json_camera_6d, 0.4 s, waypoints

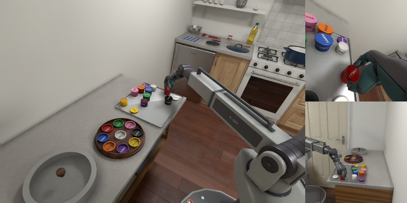R 117 -101 1239, -9 80 60, -46 -57 68, 46, tips 15 15 122, 24 77 123, 7 75 123, -8 29 64, -17 31 56. Camera 1565, 9 -80 -60
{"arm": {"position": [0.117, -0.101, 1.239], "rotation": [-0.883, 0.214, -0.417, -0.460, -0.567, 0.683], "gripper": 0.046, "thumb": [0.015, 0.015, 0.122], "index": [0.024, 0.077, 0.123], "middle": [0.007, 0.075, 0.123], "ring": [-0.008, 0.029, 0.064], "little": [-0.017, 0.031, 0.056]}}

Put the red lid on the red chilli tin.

{"arm": {"position": [0.116, -0.101, 1.240], "rotation": [-0.883, 0.214, -0.417, -0.460, -0.567, 0.683], "gripper": 0.051, "thumb": [0.015, 0.012, 0.122], "index": [0.025, 0.080, 0.123], "middle": [0.007, 0.078, 0.123], "ring": [-0.009, 0.029, 0.065], "little": [-0.017, 0.031, 0.057]}}
